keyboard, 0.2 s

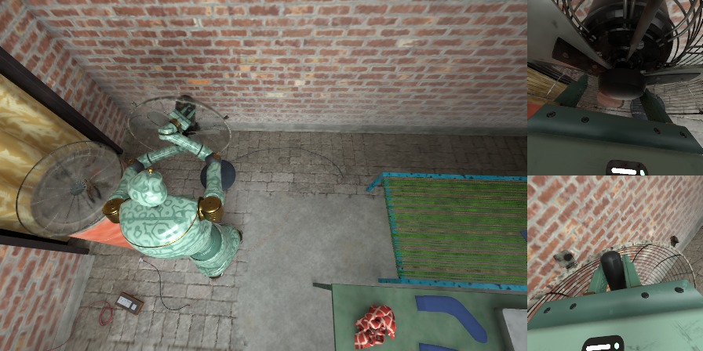R -465 1055 894, 49 13 86, 73 48 -49, 26. L -626 1331 896, -33 57 76, 87 50 0, 92. Base. Camera 2359, -4 91 40, 100 4 0

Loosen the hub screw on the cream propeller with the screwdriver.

R> d7 r5 s12 x26 L> d3 s4 i6 e2
